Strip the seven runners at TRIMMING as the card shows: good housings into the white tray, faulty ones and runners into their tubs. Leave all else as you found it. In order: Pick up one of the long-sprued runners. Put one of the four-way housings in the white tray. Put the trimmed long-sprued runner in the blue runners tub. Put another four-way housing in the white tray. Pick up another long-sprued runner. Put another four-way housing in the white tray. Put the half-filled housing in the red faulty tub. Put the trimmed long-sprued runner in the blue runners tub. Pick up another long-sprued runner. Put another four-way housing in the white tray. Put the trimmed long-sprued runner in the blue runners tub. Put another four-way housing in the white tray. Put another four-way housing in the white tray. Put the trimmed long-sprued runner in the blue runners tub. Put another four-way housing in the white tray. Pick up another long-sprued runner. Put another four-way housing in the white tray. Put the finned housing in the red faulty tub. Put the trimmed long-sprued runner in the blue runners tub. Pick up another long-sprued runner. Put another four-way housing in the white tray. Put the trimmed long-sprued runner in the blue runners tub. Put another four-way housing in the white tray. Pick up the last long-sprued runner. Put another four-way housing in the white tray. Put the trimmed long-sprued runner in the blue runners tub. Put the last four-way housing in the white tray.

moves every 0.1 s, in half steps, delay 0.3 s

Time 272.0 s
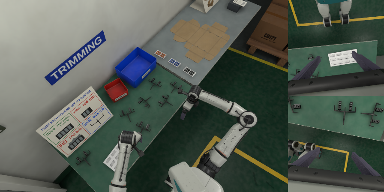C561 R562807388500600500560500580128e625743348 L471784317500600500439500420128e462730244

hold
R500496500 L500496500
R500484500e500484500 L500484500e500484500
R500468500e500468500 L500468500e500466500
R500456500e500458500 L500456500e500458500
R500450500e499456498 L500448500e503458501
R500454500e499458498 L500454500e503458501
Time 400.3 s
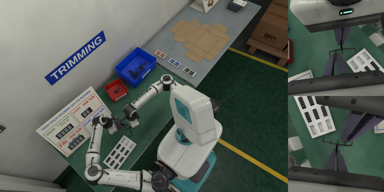C561 R468822368500600499455500589006e524760418 L452820367543588519544498410013e429743281

L500500500470500487500
R502498504 L498498496475500488500
R516490516500504500500 L483498486486496496500
R528480535501508502500e531482535 L471498473497492504500
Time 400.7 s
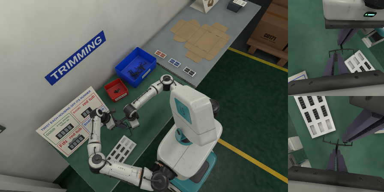C561 R468822368500600500455500589006e524760418 L451820368552585500542474413013e432745294

R525474562504518503500e539480542 L478500464509484511500
R513470582504530503500e543484540 L494508460513476516500e478474398
R507468592504536503500e545484539 L502516453519470517500e484472376
R508466596504536503500e545480537 L506518449522464520500e494480361
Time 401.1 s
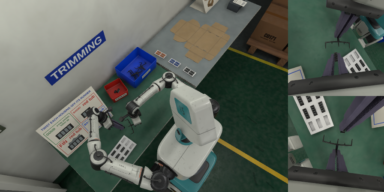C561 R471820372499600500458500591006e528759422 L448819365554584494544466417013e433747298

R508466598505536504500 L509518447523462517500
R508466598505536504500 L512516452523466512500
R507466599505536504500 L510514465518474508500
R507466599503536505500 L507508476512484505500
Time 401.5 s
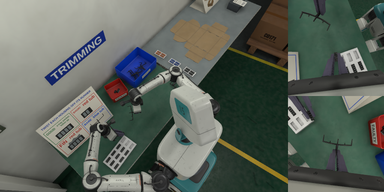C561 R474812394497600503485496599006e538755430 L448823353538590521569487429013e429741272

R508468598504538507500 L504504486505492502500
R508468598504538507500
R506470597503536505500 L500500500500500500500
R507478599501536506500e526484511
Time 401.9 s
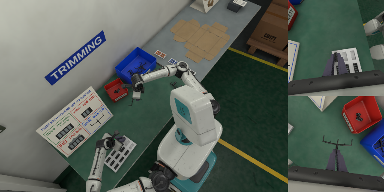C561 R476804416494600507513494599006e548752436 L450825346528588538581500441013e433743250

R508488598502536508500
R508496598503536510500
R506500597503536510500
R508500596502536508500
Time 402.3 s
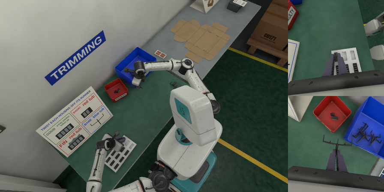C561 R477799437492599510541494591006e555749440 L450825346528588538581500441013e433743249

R508500598502536508500
R508500598503536510500
R507500599503536510500
R506500597501536511500e496492497
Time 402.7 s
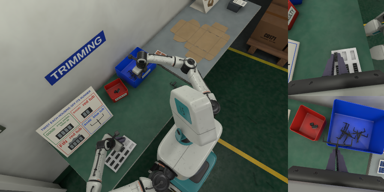C561 R479798459489598513564497577006e559749441 L450825346528588538581500441013e433743249

R505500596501534511500
R506498590501532511500
R505498571502526508500
R502498549503518505500
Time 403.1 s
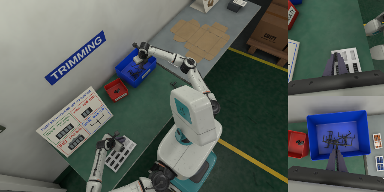C561 R481799480486597517583502556006e559749441 L450825346528588538581500441013e433743249

R498498526502508504500
hold
hold
hold
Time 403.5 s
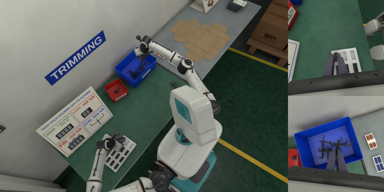C561 R482799494484597520591506541006e554747439 L450825346528588538581500441013e433743249

R499534498 L502510499
R502568499 L502520499
R503586501 L500520500
R502586499 L500514500
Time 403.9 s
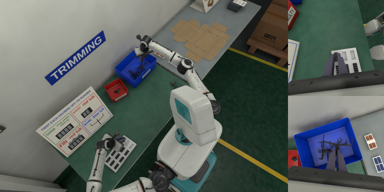C561 R482799495484596520591507541006e554747439 L450825346528588538581500441013e433743249

R502570499 L500508500
R500548500e504516500
R500524500
R500508500
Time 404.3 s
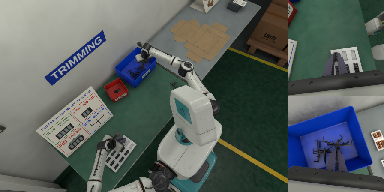C561 R483817494484597520591507541006e556756440 L450829346528588538581500441013e433745249

hold
hold
R500498500500500500540 L500500500500500500510
R500498500500500500540
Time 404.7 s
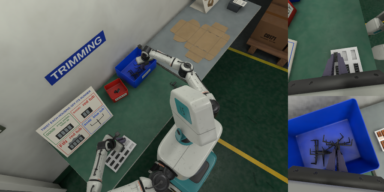C561 R483822494484597520591507541006e557758440 L450829346528588538581500441013e433745249

R500500500500500500540
R500500500500500500540
R500500500500500500532
hold
hold
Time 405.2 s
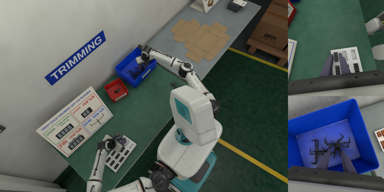C561 R483822494484597520591507541046e557758440 L450829346528588538581500441023e433745249

hold
R500496500 L500496500
R500474500 L500474500
R500448500 L500450500e506478490
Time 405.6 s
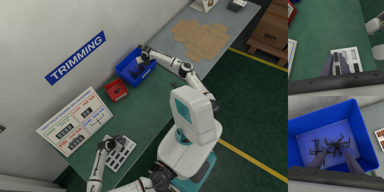C561 R483822494484597520591507541072e557758440 L450829346528588538581500441023e433745249

R502424499 L500442500
R506416494499504498500 L500450500
R522434481496512500500 L500472500
R539460467494520501500
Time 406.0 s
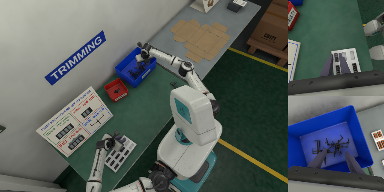C561 R483814494484597520591507541072e557756440 L450822346527588538581500441023e434742248

R555482458491526500500
R561496448488530500500e570502514
R567504443487534501500e573502512
R568508442487534501500
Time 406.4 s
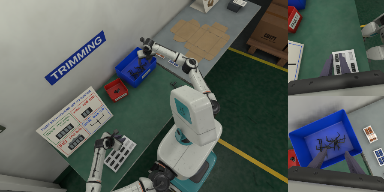C561 R489801489485597519595508530072e562751442 L450817346528588538581500441023e434740247

R570514441487534498500
R568520442487536498500
R568530442487536498500
R568538442487536498500
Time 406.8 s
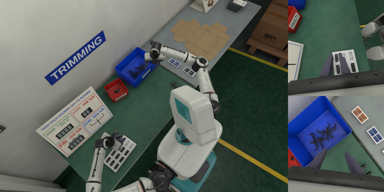C561 R503802477489598515599511505072e578752445 L450817346528588538581500441023e434740247

R570542441487536498500
R570544441489534497500
R568544442488534495500
R567542443488536495500
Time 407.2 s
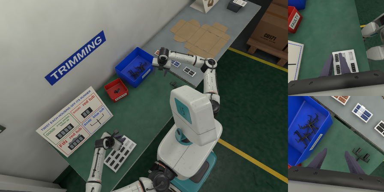C561 R518808465493599510597509477072e593755444 L450817346528588538581500441023e434740247

R567540443491534496500
R562538447493532495500
R550530459493526495500
R532520471494518497500
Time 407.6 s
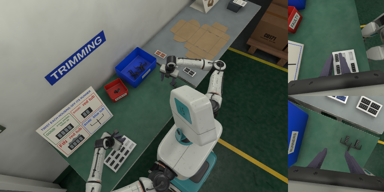C561 R533817452497600504588504452072e607756441 L450817346528588538581500441023e434740247

R517510486
hold
R502500499
R500500500500500500500
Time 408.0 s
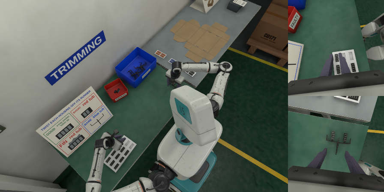C561 R542823445500600501579500438072e617756437 L450817346528588538581500441023e434740247

R500504500
R500524500
R500546500
R500546500
R500534500
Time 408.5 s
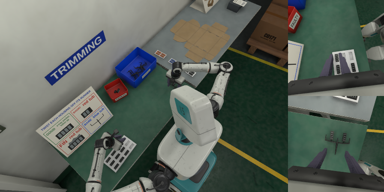C561 R543823444500600500578500438072e617756436 L450817346528588538581500441023e434740247

R500518500
hold
hold
hold
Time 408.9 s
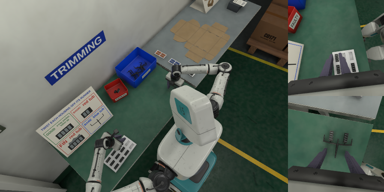C561 R543832444500600500578500438072e617758437 L450817346528588538581500441023e434740247

R500498500500500500460
R500498500500500500460
R500500500500500500460
hold
R500500500500500500460
R500500500500500500460
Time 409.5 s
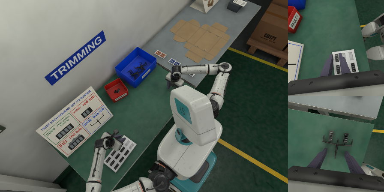C561 R543833444500600500578500438072e617758437 L450817346528588538581500441023e434740247

R500500500500500500469
hold
hold
hold
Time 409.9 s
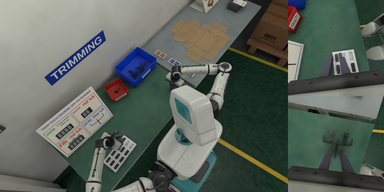C561 R543833444500600500578500438028e617758437 L450817346528588538581500441023e434740247

R499488498
R499464498500498500500
R490456490500488500500e496488505
R474468473500472500500e479490512
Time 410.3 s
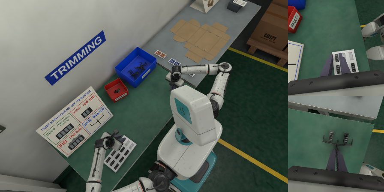C561 R543833444500600500578500438006e617758437 L450817346528588538581500441023e434740247

R457482455500456500500e455504518
R442492441500442500500
R435498433500432500500
R433498432498430501500
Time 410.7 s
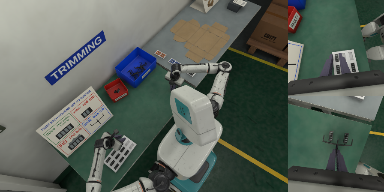C561 R540825441500600500584500446006e615756438 L450817346528588538581500441023e434740247

R433498432498430501500
R432498430500430500500
R432496430500430500500e404504508
R432496430498430501500
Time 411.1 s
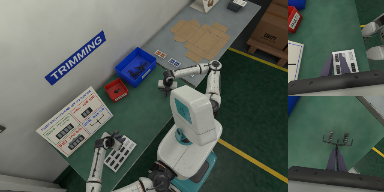C561 R526824427500600500600500492006e600759442 L450817346528588538581500441023e434740247

R433498432498430501500
R433498432501430502500
R433498432501430502500
R434498429499430503500
